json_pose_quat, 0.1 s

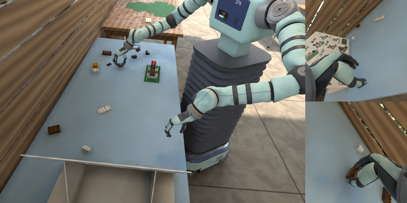R 504 -374 773, 0 0 -100, 99 -14 0, 26, tips 13 20 104, 17 58 105, 3 59 105. L 511 300 831, 0 0 -100, -99 17 0, 41, tips 12 -12 104, 18 -66 105, 3 -66 106. Base. Camera 885 720 1448, -39 -66 -65, -89 45 9
{"right": {"position": [0.504, -0.374, 0.773], "rotation": [0.000, 0.754, 0.657, 0.002], "gripper": 0.026, "thumb": [0.013, 0.020, 0.104], "index": [0.017, 0.058, 0.105], "middle": [0.003, 0.059, 0.105]}, "left": {"position": [0.511, 0.300, 0.831], "rotation": [0.002, 0.644, -0.765, 0.000], "gripper": 0.041, "thumb": [0.012, -0.012, 0.104], "index": [0.018, -0.066, 0.105], "middle": [0.003, -0.066, 0.106]}, "base": [0.000, 0.000, 0.000]}

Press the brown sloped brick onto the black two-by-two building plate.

{"right": {"position": [0.489, -0.352, 0.794], "rotation": [0.000, 0.765, 0.644, 0.002], "gripper": 0.011, "thumb": [0.015, 0.045, 0.096], "index": [0.017, 0.041, 0.100], "middle": [0.003, 0.051, 0.102]}, "left": {"index": [0.017, -0.066, 0.105]}}
